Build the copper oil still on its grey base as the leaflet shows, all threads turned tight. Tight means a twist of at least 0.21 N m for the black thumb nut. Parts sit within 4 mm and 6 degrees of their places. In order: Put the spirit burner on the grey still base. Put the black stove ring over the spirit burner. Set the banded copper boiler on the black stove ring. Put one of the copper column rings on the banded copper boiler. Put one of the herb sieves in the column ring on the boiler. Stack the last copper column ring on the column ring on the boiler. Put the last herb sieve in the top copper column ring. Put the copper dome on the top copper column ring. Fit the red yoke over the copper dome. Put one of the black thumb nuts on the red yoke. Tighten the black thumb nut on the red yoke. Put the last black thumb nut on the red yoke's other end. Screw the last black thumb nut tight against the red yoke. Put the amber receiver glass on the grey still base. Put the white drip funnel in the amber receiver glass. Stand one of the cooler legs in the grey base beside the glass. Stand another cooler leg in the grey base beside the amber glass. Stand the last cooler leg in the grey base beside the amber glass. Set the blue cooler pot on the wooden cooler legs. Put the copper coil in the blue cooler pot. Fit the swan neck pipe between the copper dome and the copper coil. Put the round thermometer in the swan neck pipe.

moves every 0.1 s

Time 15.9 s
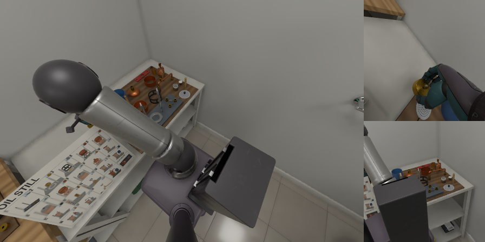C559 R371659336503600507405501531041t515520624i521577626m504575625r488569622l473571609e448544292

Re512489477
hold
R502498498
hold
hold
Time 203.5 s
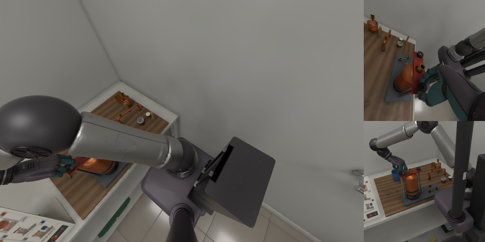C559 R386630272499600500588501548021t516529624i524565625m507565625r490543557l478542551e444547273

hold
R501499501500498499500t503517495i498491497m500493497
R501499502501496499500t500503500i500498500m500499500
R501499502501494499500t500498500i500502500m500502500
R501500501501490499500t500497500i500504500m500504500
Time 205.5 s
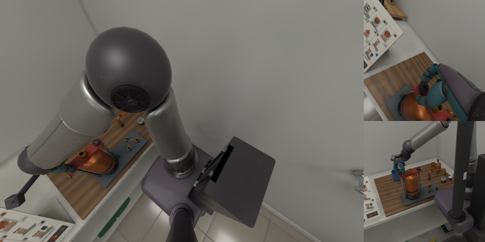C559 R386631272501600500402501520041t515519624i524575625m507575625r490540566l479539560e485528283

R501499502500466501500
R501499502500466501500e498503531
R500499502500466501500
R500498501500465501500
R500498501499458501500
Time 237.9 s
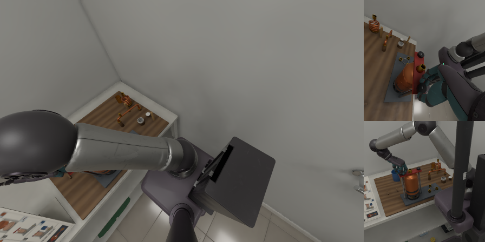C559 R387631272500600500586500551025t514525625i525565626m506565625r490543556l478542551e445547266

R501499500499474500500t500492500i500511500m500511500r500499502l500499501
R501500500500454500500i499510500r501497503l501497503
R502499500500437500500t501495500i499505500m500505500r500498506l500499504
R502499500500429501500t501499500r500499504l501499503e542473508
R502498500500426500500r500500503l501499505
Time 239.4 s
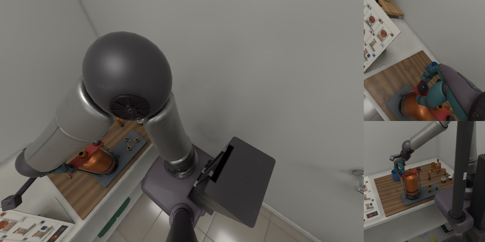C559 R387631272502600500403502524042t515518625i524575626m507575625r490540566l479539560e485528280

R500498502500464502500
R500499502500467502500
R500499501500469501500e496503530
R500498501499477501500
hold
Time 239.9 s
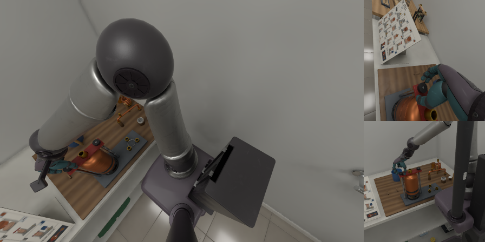C559 R386631272501600501402501481042t515518625i524575626m507575625r490540566l479539560e485529289

hold
hold
hold
hold
R501499501500501500500t500507500i500492500m500494500
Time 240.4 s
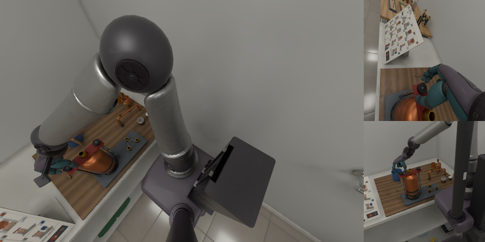C559 R386631272500600500403500476041t515519625i524575626m507575625r490540566l479539560e484529292

R501499501500503500500t500513500i500486500m500488500
R501499501500505500500t500512500i500487500m500488500
R502499500500507500500t500505500m500494500
R502500500501514500500t500506498i499495498m499498498
R503500500500522500500t502518494i498491496m499493496r500500498l500501498
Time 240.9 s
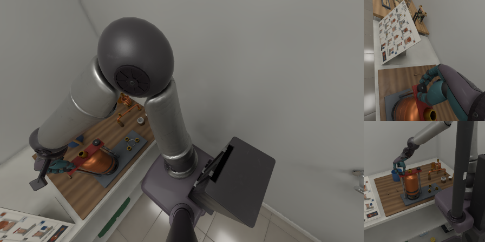C559 R386631272501600500401501486023t514527625i524564626m506566625r490540566l479539560e485529289

R502500500500528500500t503527490i498486494m499488494r500500497l501500497
R502499501500531500500t505529489i498484494m500487494r500500497l501501497
R502499501500535500500t505527490r500500497l501501497
R501498501500540501500t506527490m499486495r500500497
R501498501501544501500t507526490r500500497l500500498
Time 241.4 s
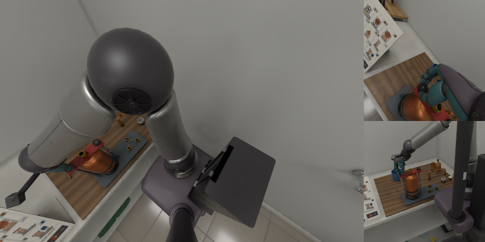C559 R386631272501600499404501529020t512529624i526563625m506566625r490540561l479540555e485528281

R501498501501550501500r500500497l500500498
R501498502501559501500
R501498502501567501500t509526490i496484495r500501498l500501498
R501498502501573500500
R502498501501570500500
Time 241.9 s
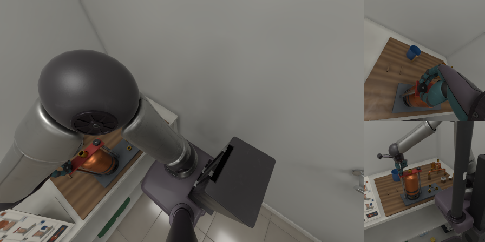C559 R386631272500600499455500589020t508529623i526561625m506566625r490541558l478541552e474531276

R502499501500489500500t513528490i496486495r500501499l500501499
Rt517528490m500485494
hold
Rt517529489r499501499
Ri495484494m500488495
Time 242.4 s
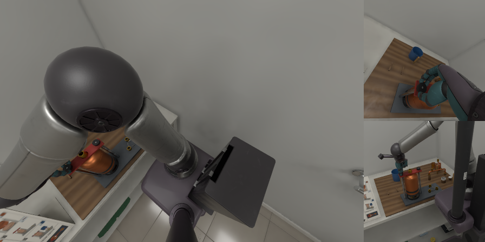C559 R386631272500600499440500580021t514528624i525563626m506564625r490542556l478542551e475531276

R501499499500499500500
R501499499500505500500
R501499500500511500500
R501499500500516500500
R501499500500517500500
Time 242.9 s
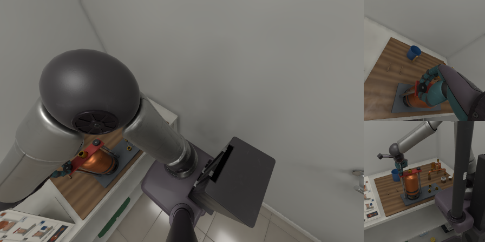C559 R386631272500600499447500585021t512528624i524563626m506565625r490542556l478542551e474531276

R501499500500514500500
hold
Rt515529489m499487494r500501500
hold
hold
R501499500500505500500t516533486i497480492m500486493
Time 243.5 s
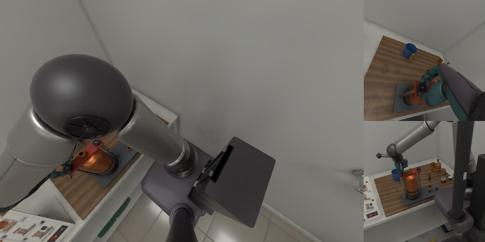C559 R386631272500600500455500589021t512528624i524564626m506564625r490543556l478542551e471532275

R501499500500509500500t516536484i497479491m500484493
R500499499500512500500i496478491
R500499499500513501500t517536483
Ri495478491m498484492
hold
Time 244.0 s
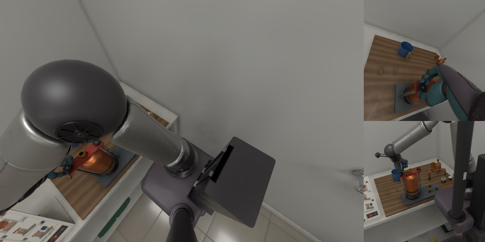C559 R386631272499600500467500594021t518529624i524563626m506565625r490543556l478542551e469533274

R502499500499503500500t509535484i496479491m499483492
R503499500t499529488m500482492
Rt490510496i498484494
R504498496500500500500t490507498m500487495
Rt491508497i500483494m499487494
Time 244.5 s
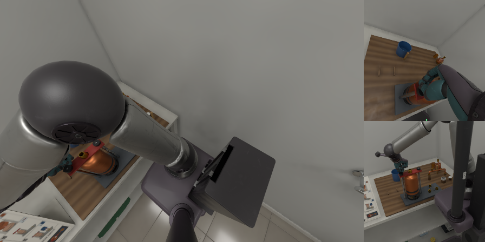C559 R386631273499600499470500595000t529554615i521558624m506559623r490543556l478542551e469533273

Rt494508497
R503497497t492497502i500492497m499495497r500499502l501499501
R503494497t491475508i500510500m501511501r500497504l500499503
R503489498t490465508i500521500m501519501r500498508l501497506
R503484501t488457508i500517501m501518501l501498506
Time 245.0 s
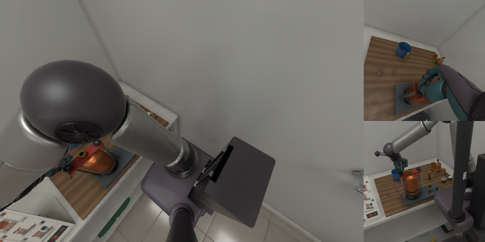C559 R386629273499600500470500595011t525542620i524568625m506569625r490540561l478540555e469533274

R502477511t486460503i500514500m500514500
R499471524t492480500m500507500r500500502l500500502
R499482545t498497500m500503500r500500502
R498501563500499500500t501505500i500502500r500500501l500500501
R498519576
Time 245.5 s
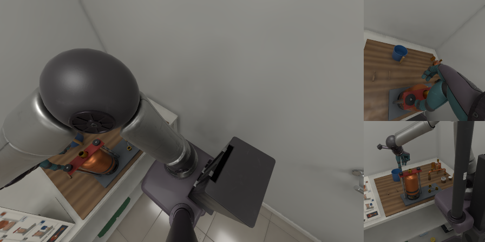C559 R385623283499600499469500595059t514508624i524582625m506583625r490540566l478539559e474531277

R497527582t501503500
R498529583500499500500
R498530583
R498530583
R498530583501499500500
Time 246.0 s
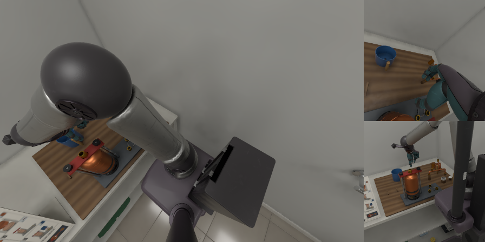C559 R383634315500600499468501595056t515511624i524582625m506583625r490540566l478539560e468533283

R498530584
R498530584
R498530584500499501500
R498530584500499501500
R498530584
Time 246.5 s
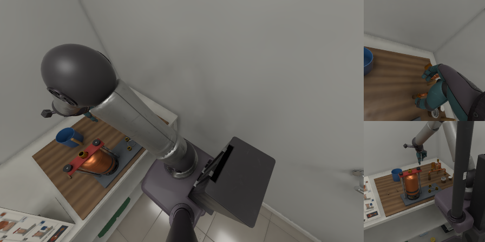C559 R382646347501600499467501594056t515511624i524582625m506583625r490540566l478539560e457539294

R498530583501499501500
R498531583e478532552
R498531583
R497531583
R497530583500499500500
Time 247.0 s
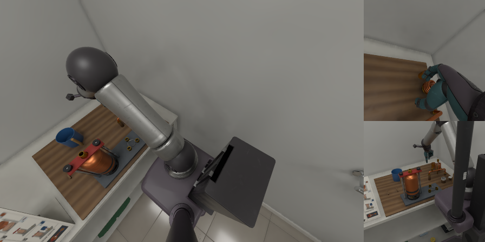C559 R381658379501600500466500594056t515511624i524582625m506583625r490540566l478539560e449551313

R497530582
R498530577
R499533559501499501500
R500535537
R500527517
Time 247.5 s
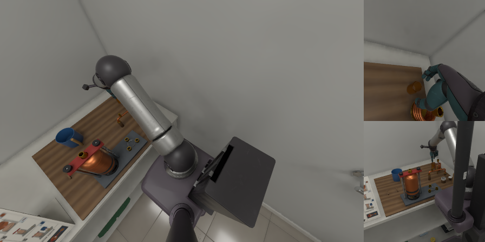C559 R380671406501600499464501593056t515511624i524582625m506583625r490540566l478539560e447568332

R500516506
hold
hold
hold
hold
hold
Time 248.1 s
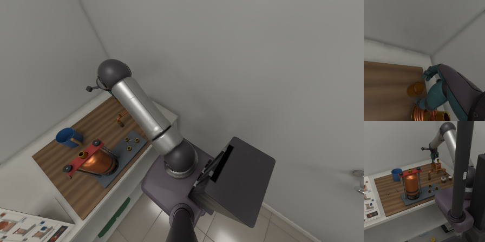C559 R380675408500600500464500593056t515511624i524582625m506583625r490540566l478539560e445571334

hold
R500500499
R500500498
hold
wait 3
R500515502t500512500i500488500m500488500
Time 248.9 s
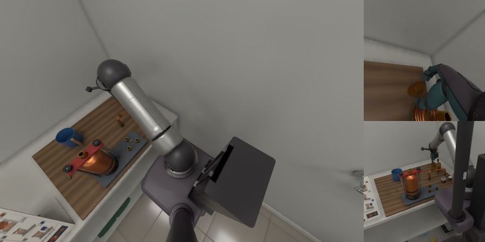C559 R379675407500600500464500593055t515512624i524582625m506582625r490540566l478539560e445572333

R499528503499501500500
R499530503t500511500i500488500m500488500
R500520502t500509500m500495500
Rt500503499i499498499m500499499
R501503500t501508498i499498499m500498499r500500498l500500498
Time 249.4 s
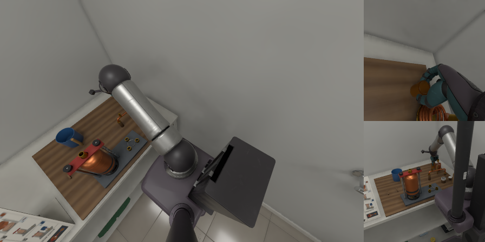C559 R379683408500600499465501594035t515521625i524570625m506571625r490540566l478539560e442577335

R501501500t501512497i499494499m500494499r500500497l501500497
Rt501513498r500500497
Rt501514498i499493499m500494499r500500497l501501497
Rt501515497m500493498r500500497
Rt501517496i499493498l500501498
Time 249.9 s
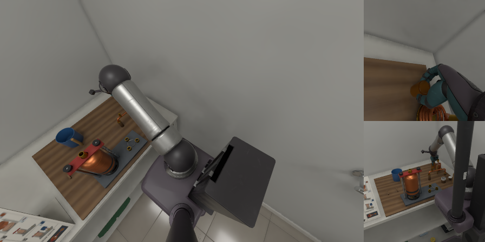C559 R379683409500600499465501594033t515522624i524569625m506570625r490540561l479540555e442577335

Rt501518496i499492498r500501498l500501498
R501499499t501519495m500492497r500501498
R501489499
R501476499t502521495i499490498m500491497r500501498l500500499
R501454500e517475498
R502437498501498501500t502522494i498489497m500489496r500501498l500501499e525466497
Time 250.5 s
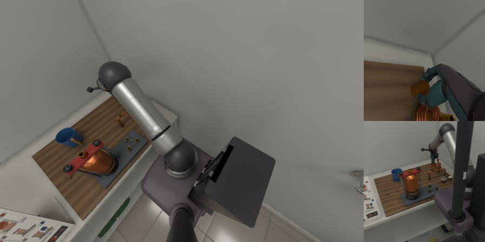C559 R379675408500600499465501594032t515522624i524569626m506570625r490542558l478541553e444574335

R505423493500492501500t502523494i498488497l500501499
R510419482500485500500
R518429464500480500500
R527444445500477500500
R533463430500476500500r499501499l500500499
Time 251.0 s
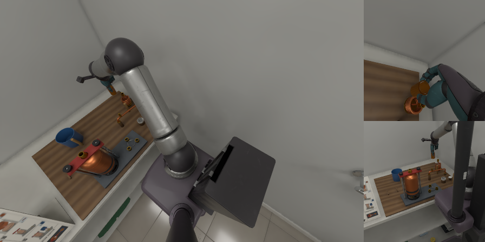C559 R384649397500600500446500584032t515522624i524569625m507570625r490542557l478542552e461554330

R537478421499475500500
R539491417499475500500
R540499415499475500500
R540507415499475500500
R540513415499475499500
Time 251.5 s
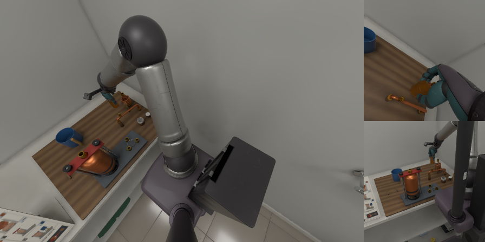C559 R399646366500600500422500562032t515522624i524569625m507570625r489543556l478542551e480538318

R540520417499475499500
R539525418499475500500t503524493m499489496
R538530419499475500500
R537534421499476500500
R535540425499476500500e492499496
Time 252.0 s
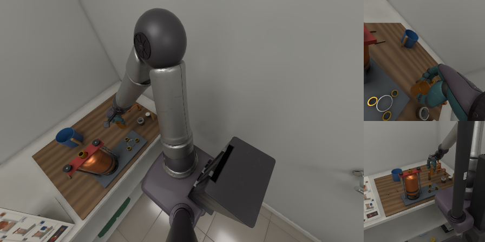C559 R413656335501600500406501533032t515523624i524569626m506570625r489543556l478542551e490534312

R531545433499477500500
R523549452499481500500
R514547471499486500500
R507535488
hold
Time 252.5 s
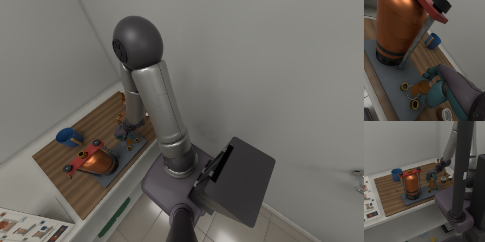C559 R420673320501600499401501513032t515523624i524569626m506570625r489543556l478542551e478538316

hold
hold
hold
R501500500
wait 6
R501501500
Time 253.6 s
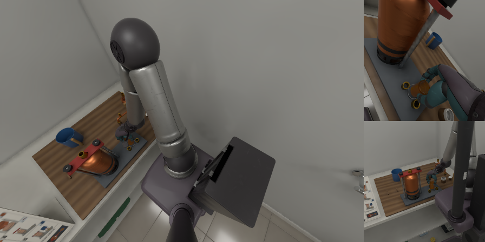C559 R420674320501600499401501512032t515523624i524569626m506570625r489543556l478542551e476539317

R502504500499500500500
R502506499
R502507500
R501507500
R501507500
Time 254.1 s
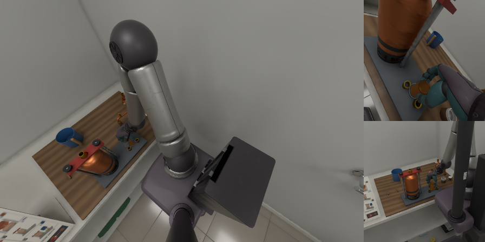C559 R420677320501600498401501512032t515523624i524569626m506570625r489543556l478542551e474541319

R501507500
R501507500
R501506500
R501504499
R501499500t502523494
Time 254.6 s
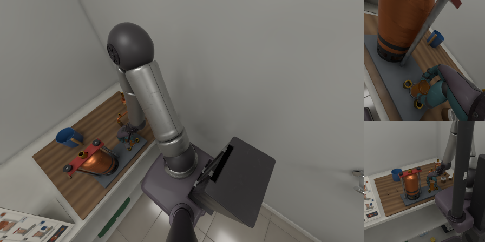C559 R420679320500600498401501512032t515523624i524569625m506570625r489543556l478542551e471542321

hold
hold
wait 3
R501500499t501518496i499491498m500492498
Rt500506499i500497499m500497499
R501499499t500499500i500501500m500501500
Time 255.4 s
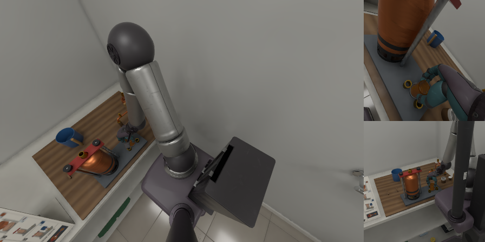C559 R420679320501600498401501512034t515521624i524570625m506570625r489543556l478542551e472542321

Rt500497500i500503500m500503500
Rt500496500i500505500m500505500
Rt500488500i499514500m500514500r500498503l501498502
Rt500490500i499511500m500510500r500499503l500499503
Rt500494500r500498507l501498506
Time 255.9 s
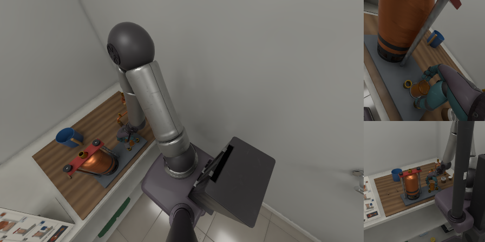C559 R420678320501600498401501512058t515510624i524583626m506583625r490542559l478540553e472542321

Rt500499500r500500504l501499504
Rm501500500r500500504
Rl500500502
Rr500500502
R501497501r500500502l500500502
R502483505500502500500
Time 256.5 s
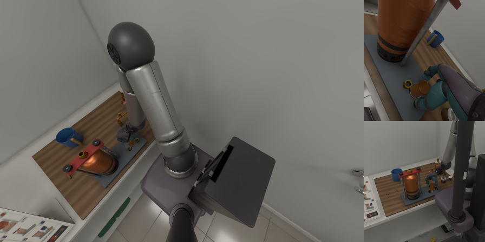C559 R420678320501600498401501512058t515510624i523583626m507583625r490541565l478539559e472542320

R504471514500505501500r500499501l501500501
R508472534500510501500
R513484554501514500500
R515496570501517500500
R517502576501518500500
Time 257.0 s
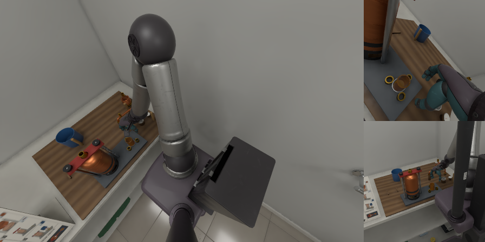C559 R423671336500600499404500527058t515510624i523583626m507583625r490540566l479539559e484539321

R517504576501518500500
R517506571501517500500
R513515553501513500500
R509523533501509500500
R504521515
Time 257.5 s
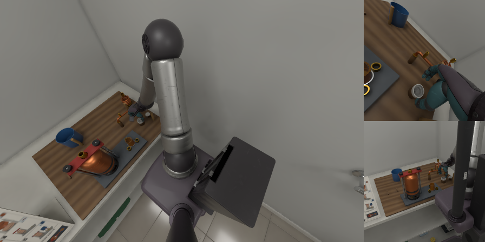C559 R428676358500600499411500545058t515510624i523583626m507583625r490540566l479539559e488544330

hold
hold
hold
R501500499
hold
hold
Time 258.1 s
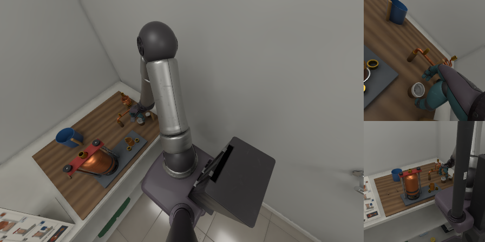C559 R429679359500600500411500546058t515510624i523583626m507583625r490540566l479539559e484546332

R501512499t500512500i500488500m500488500
R502522499
R502523499t500511500i500488500m500488500
R502516500t500510500m500495500
R502506500t500500499i500499500m500499500
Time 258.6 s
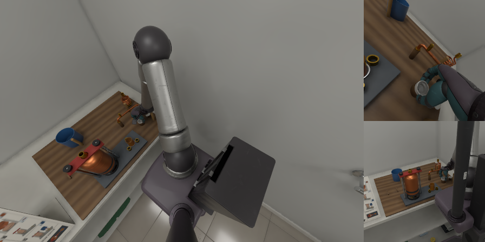C559 R429685359500600500411500545036t514520625i524571626m507571626r490540566l479539559e480550335

Rt501509498i499496499m499496499r500500499l500500499
R501500499t502517496i499491498m499492497r500500497l500500497
Rt502523494i499489497m500489496l501500497
Ri499489497r500500497
Rt502523494i499487497m500488496r500500497l501501498
